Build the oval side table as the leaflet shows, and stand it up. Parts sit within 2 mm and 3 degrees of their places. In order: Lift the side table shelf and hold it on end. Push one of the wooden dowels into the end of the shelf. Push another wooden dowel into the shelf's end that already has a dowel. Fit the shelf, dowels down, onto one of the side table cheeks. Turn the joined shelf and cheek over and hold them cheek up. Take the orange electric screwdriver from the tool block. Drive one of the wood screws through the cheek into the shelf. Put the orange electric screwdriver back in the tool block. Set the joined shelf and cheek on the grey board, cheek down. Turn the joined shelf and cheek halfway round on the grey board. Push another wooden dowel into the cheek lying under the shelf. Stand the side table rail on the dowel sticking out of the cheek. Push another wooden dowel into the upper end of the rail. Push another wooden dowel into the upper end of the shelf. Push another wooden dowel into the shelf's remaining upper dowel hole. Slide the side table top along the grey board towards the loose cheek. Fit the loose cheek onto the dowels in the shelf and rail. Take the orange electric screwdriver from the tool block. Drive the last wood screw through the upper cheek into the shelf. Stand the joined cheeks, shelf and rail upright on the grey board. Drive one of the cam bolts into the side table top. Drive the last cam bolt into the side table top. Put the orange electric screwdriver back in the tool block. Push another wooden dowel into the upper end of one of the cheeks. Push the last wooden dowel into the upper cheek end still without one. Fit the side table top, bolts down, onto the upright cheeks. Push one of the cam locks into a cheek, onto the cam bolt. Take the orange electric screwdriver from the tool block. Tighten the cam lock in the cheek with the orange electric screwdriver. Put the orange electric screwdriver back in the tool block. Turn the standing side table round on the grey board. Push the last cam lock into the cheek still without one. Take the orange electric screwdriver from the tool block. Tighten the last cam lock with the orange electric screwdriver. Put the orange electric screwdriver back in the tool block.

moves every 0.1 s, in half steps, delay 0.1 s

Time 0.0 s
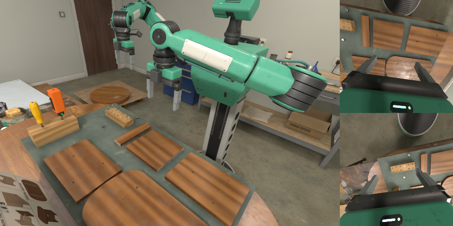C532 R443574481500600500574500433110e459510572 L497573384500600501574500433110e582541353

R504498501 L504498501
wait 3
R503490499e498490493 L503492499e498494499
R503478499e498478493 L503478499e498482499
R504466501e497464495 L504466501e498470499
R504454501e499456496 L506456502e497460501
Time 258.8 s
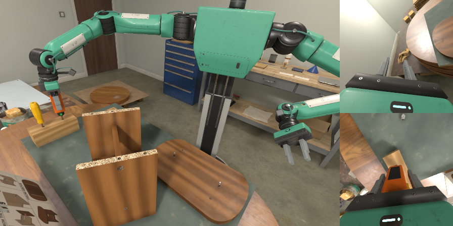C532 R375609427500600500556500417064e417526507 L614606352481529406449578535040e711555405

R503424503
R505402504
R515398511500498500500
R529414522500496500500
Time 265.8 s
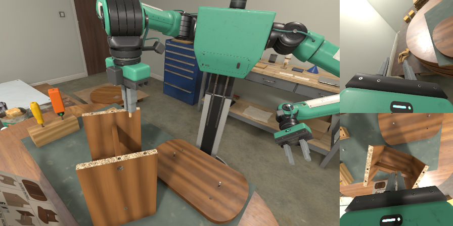C532 R478564345500600501575500434006e451507435 L615606352481529406449578535040e711555405

R540514414
R536514421
R528510440
R518508462
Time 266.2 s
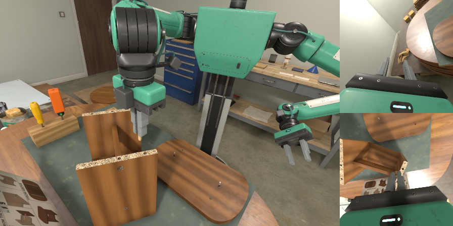C532 R487567326500600500575500434006e470512420 L615606352481529406449578535040e711555405

R505502483
R499500497
hold
hold
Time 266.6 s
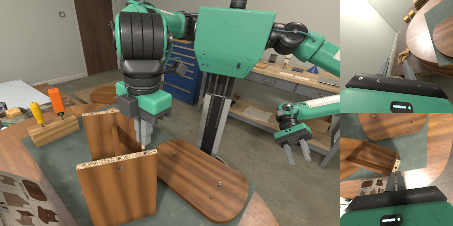C532 R487567325500600500575500434006e474513418 L615606352480529406449578535040e711555405

hold
hold
R498498506
hold
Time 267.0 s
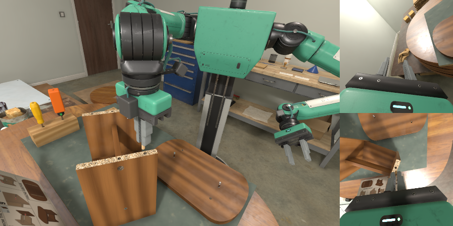C532 R487568325500600500575500434006e474513418 L615606352480529406449578535040e711555405

hold
hold
hold
hold
R503502509
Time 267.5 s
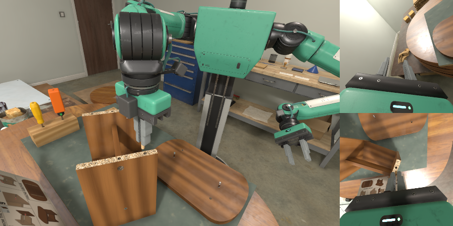C532 R487568325500600500575500434006e474513418 L615606352480529406449578535040e711555405

R508508515501498498500
R506516513
R502520507
R497518501
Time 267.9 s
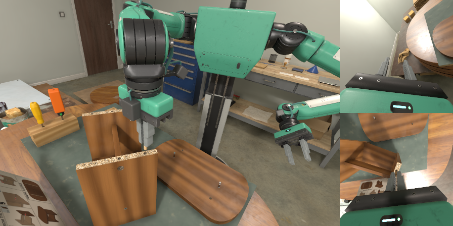C532 R488572326501600500576500435006e472514419 L615606352480529406449578535040e711555405

R496512499
R497512501
R501514504
hold
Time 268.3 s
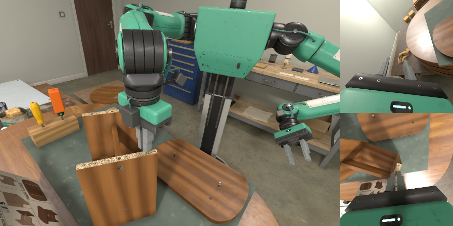C532 R488574326500600500576500435006e472516419 L615606352480529406449578535040e711555405

hold
hold
hold
R499504504
R501504504500500500510
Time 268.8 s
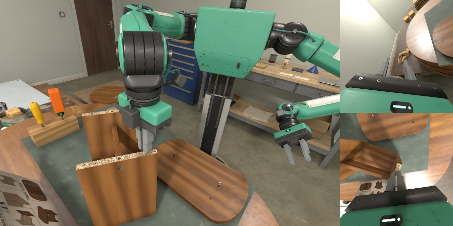C532 R488574326500600500576500435006e472516418 L615606352480529406449578535040e711555405

R501504504500500500508
hold
hold
R498494506
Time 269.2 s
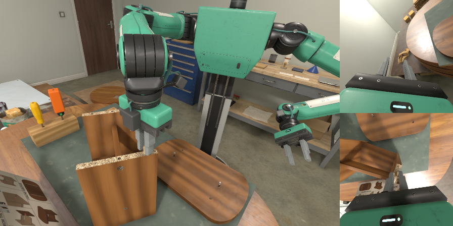C532 R488575326500600500576500435014e472516419 L615606352480529406449578535040e711555405

R499484504
R499476504
R499472504
R497472503
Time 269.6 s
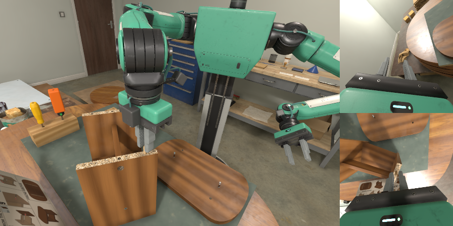C532 R488572326500600500576500435014e472514419 L615606352480529406449578535040e711555405

R499482504
hold
hold
R499500504500500500486
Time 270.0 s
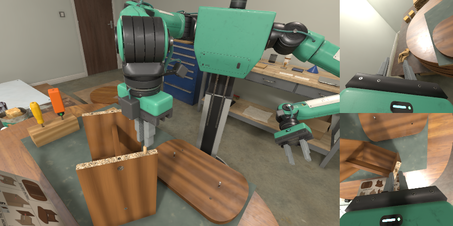C532 R488569326500600500576500435014e473513419 L615606352480529406449578535040e711555405

hold
R498498506
hold
hold
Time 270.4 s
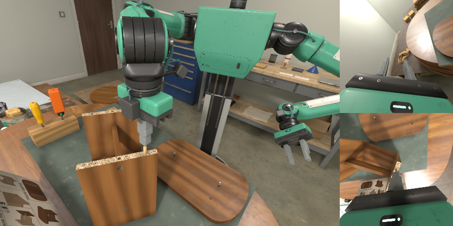C532 R488569326500600500576500435000e472513419 L615606352480529406449578535040e711555405

R499506504
R499514504
R499518504
R499518504
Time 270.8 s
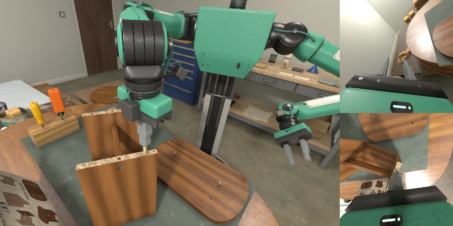C532 R488572326500600500576500435000e472515419 L615606352480529406449578535040e711555405

R499520504
R499526504
R499532504
R499536504
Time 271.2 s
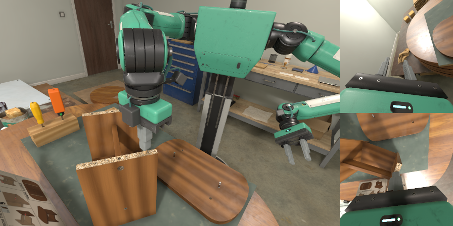C532 R488574326500600500576500435000e472516419 L615606352480529406449578535040e711555405

R499538504
R499540504
hold
hold
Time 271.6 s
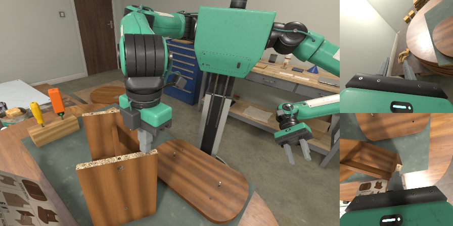C532 R488575326500600499576499435000e472517418 L615606353480529406449578535040e711555405

hold
R497518501
R496498507
R487478527e469478517
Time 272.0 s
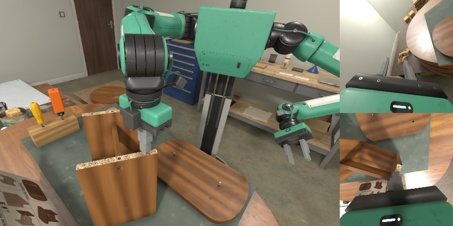C532 R488575326500600500576500435000e472517418 L615606352480529406449578535040e711555405

R479460554e440464537
R469458583e419462556
R462472599500500500500e414474567
R460480600
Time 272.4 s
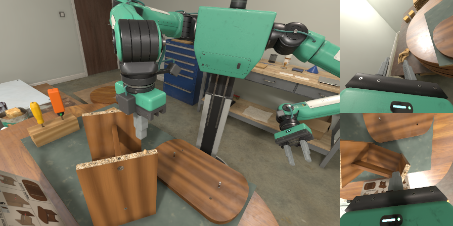C532 R483569338500600500576500435000e454509431 L615606352480529406449578535040e711555405

R458484598
R459490596
R460496599
R460506599
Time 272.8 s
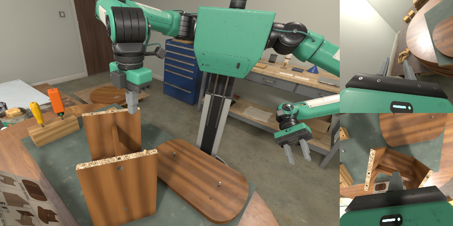C532 R474567359500600500576500435000e438507449 L615606352480529406449578535040e711555405

R460518599
R461530595
R463540589500500500510e458518579
R464548585500500500508e466516573
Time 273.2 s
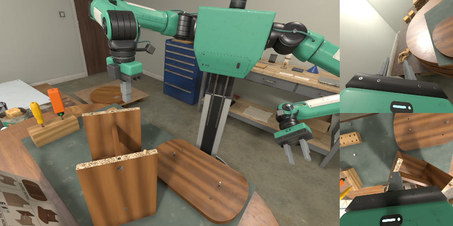C532 R465572380500600500576500435000e426510468 L615606352480529406449578535040e711555405

R467552584502500501506
R467552584
R467554584501500498507
R467554584
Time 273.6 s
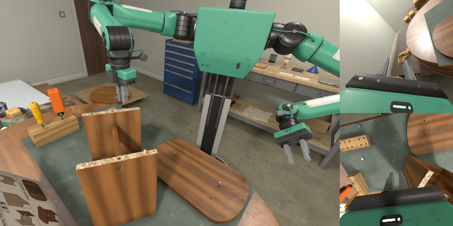C532 R458584398500600500576500435020e420516485 L615606352480529406449578535040e711555405

R467552584
R467552584
R468554582
R468552582
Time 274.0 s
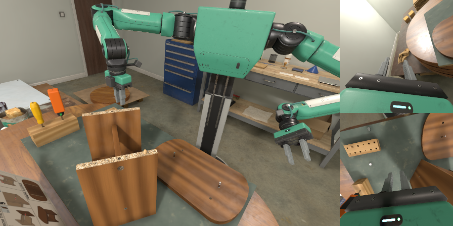C532 R449597418500600500576500435020e417522504 L614606352480529406449578535040e711555405

R468552582
R467552584
R467552584
R468550582
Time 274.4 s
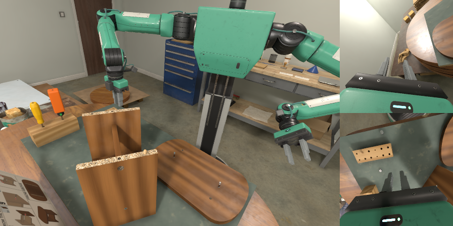C532 R441609437501600500576500435020e418526523 L614606352480529406449578535040e711555405

R469552585
R468552582
R468550582500502500500
R469548578
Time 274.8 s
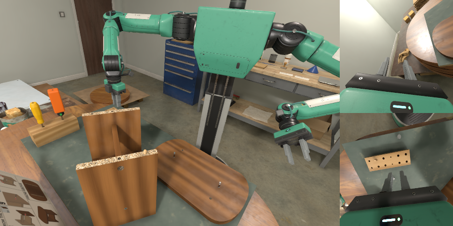C532 R434621455501600500576500435020e422528539 L614606352480529406449578535040e711555405

R471544572
R479534558
R485524539
R494512519
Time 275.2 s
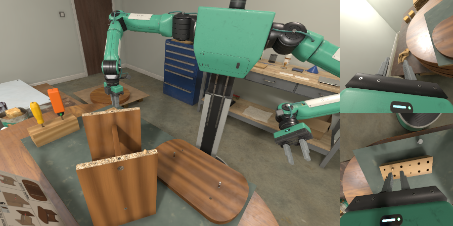C532 R428630468500600500576500435020e426527548 L614606352480529406449578535040e711555405

R500502506
hold
hold
hold
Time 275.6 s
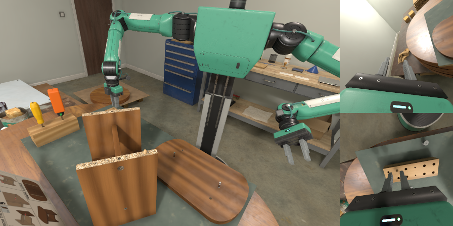C532 R428630468500600501576500435020e426527549 L614606352480529406449578535040e711555405

hold
R502498501
R503498499
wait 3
R504510501
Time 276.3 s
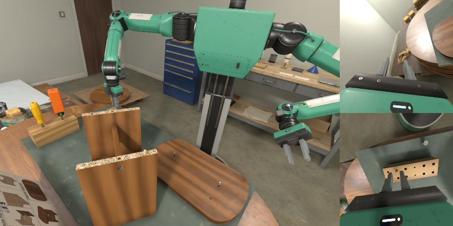C532 R428630468500600501576500434020e426527548 L614606352480529406449578535040e711555405

R504520501497500501500
R504524501
R504520501
R502512501
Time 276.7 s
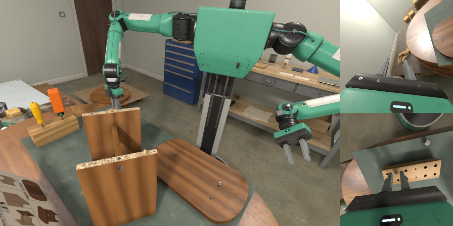C532 R429635468500600500576500435020e425528546 L614606352480529406449578535040e711555405

hold
hold
R501498503500500500479
hold
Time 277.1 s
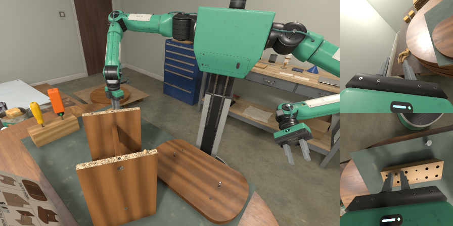C532 R429636468500600500576500435020e425528545 L614606352480529406449578535040e711555405

R502498501
hold
R502494501
R501478503
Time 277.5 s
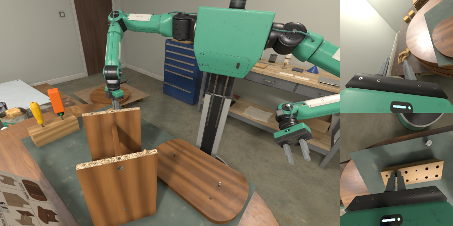C532 R429636468500600500576500435006e425528545 L614606352480529406449578535040e711555405

R502460501
R505446485
R507440466
R508440442
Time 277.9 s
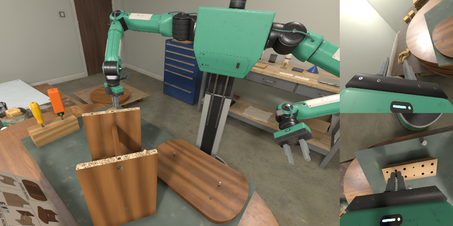C532 R429626466500600499575500434006e425527548 L614606352481529406449578535040e711555405

R510442423
R512444418
R513442418e476490429 Le500500500
R513440420
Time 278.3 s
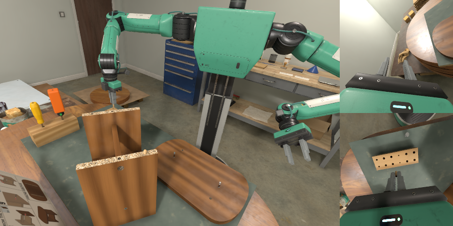C532 R432612446500600500575500434006e421527534 L614606352481529406449578535040e711555405

R511440420
R512444422
R511440420
R512440418
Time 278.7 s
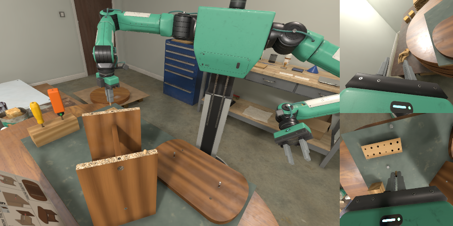C532 R434601431500600500575500434006e418523518 L614606352481529406449578535040e711555405

R513440418
R513440420e500474414
R511442420e504472415
R511442420e508474416
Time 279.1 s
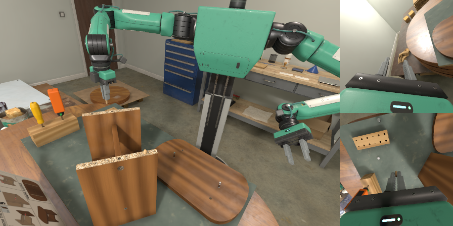C532 R436588412500600500575500434006e417518501 L614606352481529406449578535040e711554405

R513442420e512476416
R513440420e517474415
R511442420499498502500e520476416
R512444418e525476414
